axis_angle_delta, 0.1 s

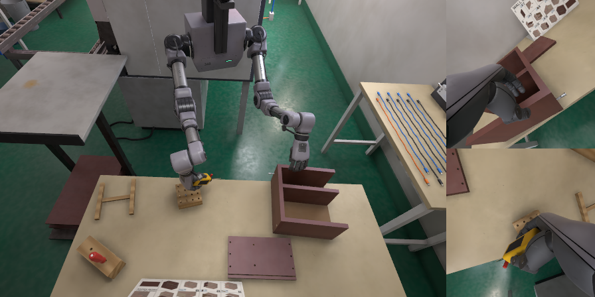R 652 -253 944, -27 69 -67, 23 -63 -74, 35, tips 15 22 124, 23 72 125, 5 72 125, -13 72 122, -32 67 109. L 693 185 954, 0 0 -100, -92 39 0, 35, tips 15 -22 124, 23 -72 126, 5 -73 125, -13 -73 122, -34 -74 110. Base. Camera 1161 -343 1855, -57 21 -79, 30 95 3

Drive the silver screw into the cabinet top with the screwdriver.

right position: -0.8 1.7 -1.1; rotation: 0.53 0.50 -0.68 9.5; gripper: 2.0; thumb: 0.8 5.5 -3.2; index: -0.3 -3.3 -1.3; middle: 0.0 -2.1 -0.8; ring: 0.1 -0.8 -0.2; little: 0.0 0.0 0.0
left position: -0.1 0.0 0.0; rotation: 0.02 -0.90 0.43 0.2; gripper: 3.6; thumb: 0.0 0.0 0.0; index: 0.0 0.0 0.0; middle: 0.0 0.1 0.1; ring: 0.0 0.0 0.0; little: 0.0 0.0 0.0
